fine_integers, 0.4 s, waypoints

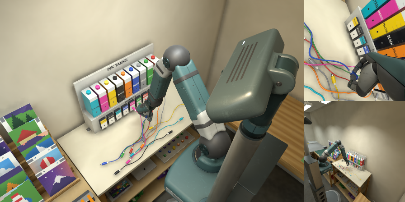R 514 -108 88, -13 -29 -95, 96 21 -20, 1, tips 18 34 107, 19 54 110, 6 46 63. Base. Camera -111 531 1197, 46 -50 -74, -73 -68 1
51382,-10827,8763,18670,23816,-4838,66,1754,3414,10693,1859,5406,10983,637,4554,6269,0,0,0

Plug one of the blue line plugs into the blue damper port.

53053,-10185,7638,15035,25642,-6598,0,1870,4510,9993,2255,3705,9733,637,4554,6120,4,0,2
